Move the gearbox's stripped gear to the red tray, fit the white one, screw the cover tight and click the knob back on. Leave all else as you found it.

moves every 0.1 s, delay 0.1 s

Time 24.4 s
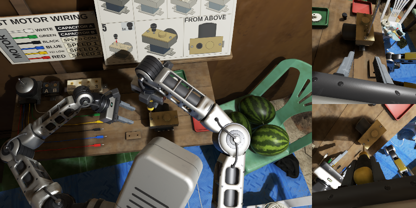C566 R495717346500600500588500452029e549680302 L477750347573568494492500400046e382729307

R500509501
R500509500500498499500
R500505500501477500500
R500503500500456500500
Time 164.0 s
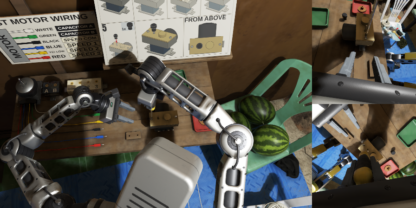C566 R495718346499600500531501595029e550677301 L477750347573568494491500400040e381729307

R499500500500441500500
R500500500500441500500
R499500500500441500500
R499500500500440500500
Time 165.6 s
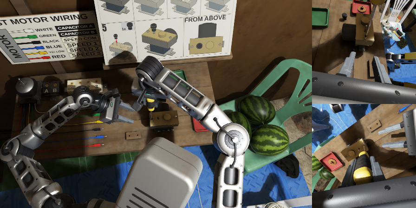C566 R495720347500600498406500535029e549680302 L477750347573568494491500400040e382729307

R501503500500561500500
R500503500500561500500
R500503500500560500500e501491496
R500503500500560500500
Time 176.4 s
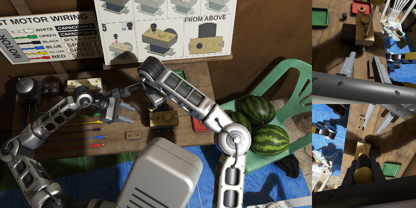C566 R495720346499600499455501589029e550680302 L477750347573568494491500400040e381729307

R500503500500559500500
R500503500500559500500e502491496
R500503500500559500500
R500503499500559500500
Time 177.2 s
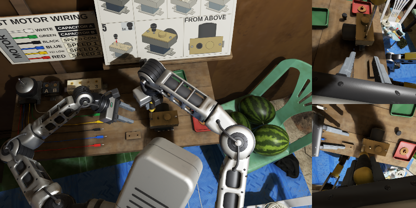C566 R495720346499600501587501550029e551674299 L477750347573568494491500400040e381729307

hold
R500503500500511500500
R500503500500521500500
R500503500500524500500
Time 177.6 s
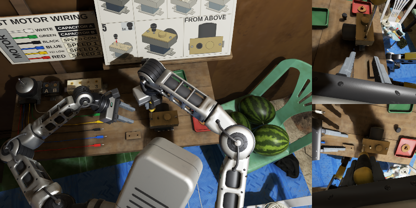C566 R495720346499600501592501540029e551673299 L477750347573568494491500400040e381729307

R500503500500525500500
R499503500500525499500
R499503500500525499500
R500503500500526500500
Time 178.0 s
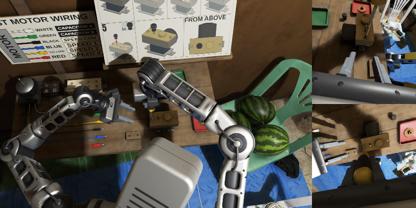C566 R495720346499600501600500506029e550672298 L477750347573568494491500400040e381729307

R500503500500526500500
R500503500500526500500e497493497
R500503501500526500500
R500503500500526500500
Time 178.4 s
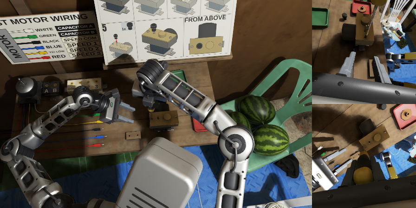C566 R495720346500600502595501470029e549670297 L477750347573568494491500400040e382729307

R499503501500526500500
R499503501500526499500
R499503501500527500500
R500503500500527500500
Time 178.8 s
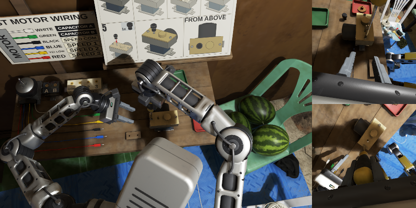C566 R495720346501600501579500438029e548668296 L477750347573568494491500400040e381729307

R500503500500526500500
R500503501500520500500
R500503501500514500500
R500503501500512500500
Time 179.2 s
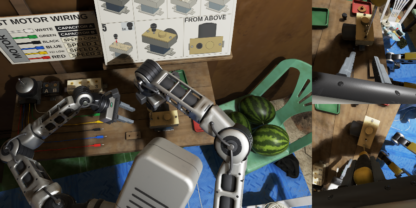C566 R495720346501600501558501418029e547666296 L477750347573568494491500400040e381729307

R500503501500512500500
R500503501500512500500
R500503500500511500500
R500503500500511500500
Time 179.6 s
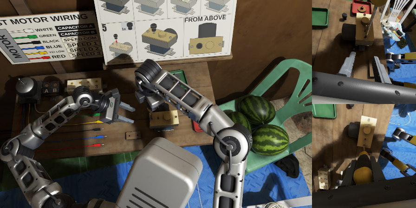C566 R494720346501600501547500412029e546666295 L477750347573568494491500400040e381729307

R500503501500512500500
R500503501500512500500
R500503501500511500500
R500503501500511500500
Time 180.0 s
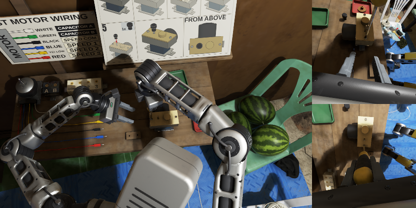C566 R494720346501600501536501407029e546665295 L477750347573568494491500400040e381729307

R501503501500512500500
R501503501500512500500
R501503501500512500500
R500503501500512500500
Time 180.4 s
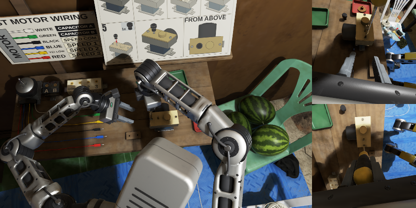C566 R494720346501600501525501403029e545665295 L477750347573568494491500400040e381729307

R500500500500500500500
hold
hold
hold
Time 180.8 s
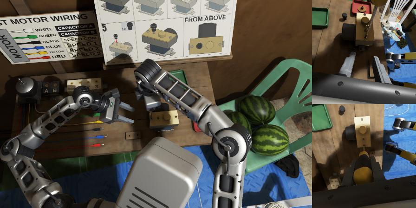C566 R494720346501600501524501403029e545665295 L477750347573568494491500400040e382729307

hold
R500499500 L500500500500500500512
R500493500
R500487500500499500500
R499487499502494502500
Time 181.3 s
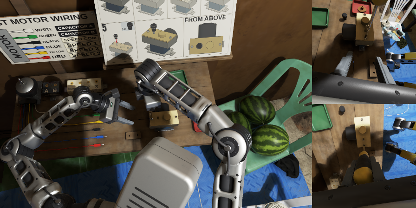C566 R494719346501600501524501403029e545664295 L477750347573568494491500400052e381729307

R499491498504489505500
R499496497505485506500
R499500497505483507500
R498502496505482507500
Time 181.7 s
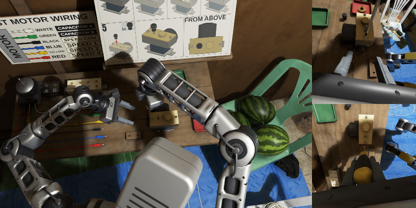C566 R494715345495600506537507408029e550663293 L477750347573568494491500400052e381729307

R498502496505482508500
R498501496506482508500
R499502496506482507500
R498504495506483507500
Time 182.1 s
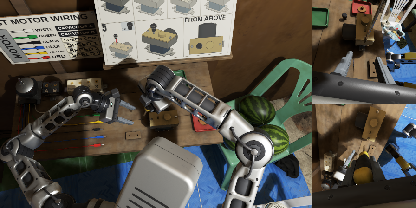C566 R493716343482598511560520422029e559665292 L477750347573568494491500400052e381729307

R498505495505483507500
R498505495505482507500
R498505496506482508500 L500499499500500499500
R498506495506482508500 L498491494501498493500
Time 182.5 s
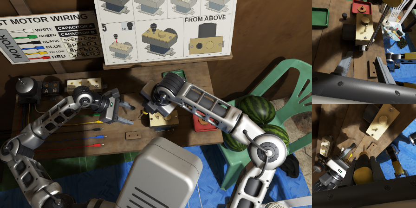C566 R492718341468594513575533443029e568670292 L477750347573568494491500400052e381729307

R499506494505482507500 L496482489502496487500
R498505494505482507500 L493475484502494481500
R498505494506483507500 L492471481502493478500
R499505494506483507500 L492469480503493477500
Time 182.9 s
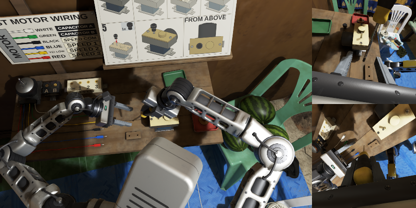C566 R492720339455589510583546468029e575677292 L475743342584554499497503400052e374727298

R499505494505482507500 L493468481503494477500
R499506494505482508500 L500469484502494479500
R499506494506483507500 L509471489502495482500
R499504495505485506500 L520481496501497489500
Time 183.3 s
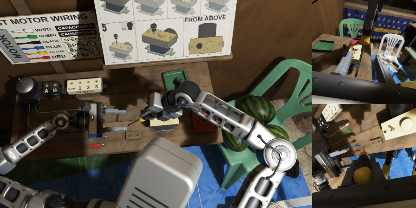C566 R491723336443582503582557495029e580686292 L473729334597524510509506401052e364720283

R499503496503489505500 L527493503
R500502499502494503500 L530500505
L528503504
L523503502
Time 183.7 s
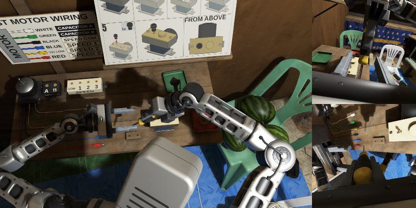C566 R491724335438578498577562513029e582691293 L483724334598514513512505401052e368726290

L518503501
L510502500
hold
R500500499 L499500500
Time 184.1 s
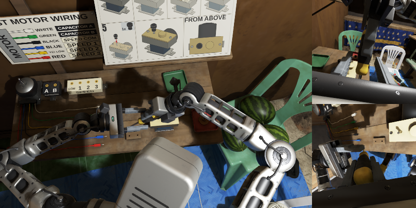C566 R491724335438578498577562513029e582691293 L491726335598514513512505401052e373729296

hold
L500500500500500500460
L500500500500500500460
L500500500500500500460
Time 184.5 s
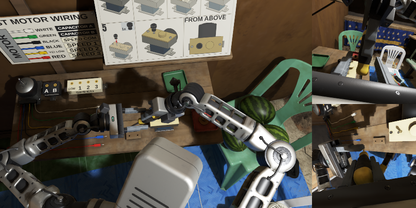C566 R491724334438578498577562513029e582691293 L491726335598514513512505401047e373729296

L500500501500500500490
L500500501500500500490
L500500501501500500490
hold
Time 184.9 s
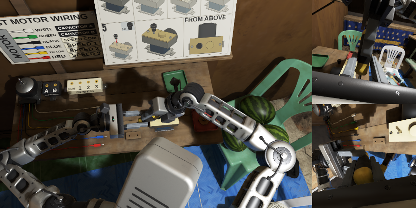C566 R491724335438578499577562513029e582691292 L491726335598514513512505401031e373729296

hold
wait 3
R500500499499499500521
hold
L500499500500500500500
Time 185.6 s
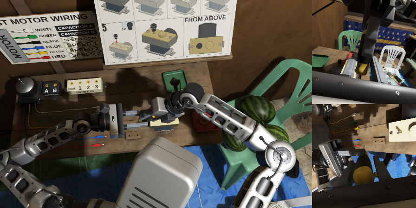C566 R491724335438578498577562513050e582691292 L491726335598514513512506401031e373729296

hold
R504495500 L500500499
R511486501
R519477502
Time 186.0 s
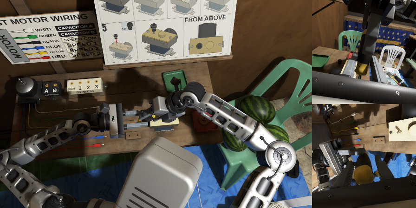C566 R492723335438578498577562513050e582691292 L491726335598514513512506401031e373729296

R525471502501500499500
R530479507506498496500 L498503506498496502500
R533496514514495492500e510491489 L496510515495490504500
R532510519518493490500 L494514522492486506500
